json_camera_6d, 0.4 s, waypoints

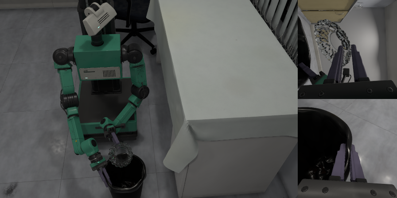R -215 451 1497, 45 89 -4, -83 40 -39, 9. L -165 241 1500, 39 40 -83, -6 -89 -45, 17. Camera 1631, 1 -70 -72
{"right": {"position": [-0.215, 0.451, 1.497], "rotation": [0.330, -0.212, -0.920, -0.830, 0.400, -0.390], "gripper": 0.009}, "left": {"position": [-0.165, 0.241, 1.500], "rotation": [0.921, -0.221, 0.320, -0.057, -0.890, -0.453], "gripper": 0.017}}

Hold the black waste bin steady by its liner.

{"right": {"position": [-0.215, 0.451, 1.497], "rotation": [0.334, -0.219, -0.917, -0.828, 0.396, -0.396], "gripper": 0.000}, "left": {"position": [-0.176, 0.229, 1.501], "rotation": [0.901, -0.325, 0.288, -0.198, -0.898, -0.392], "gripper": 0.000}}
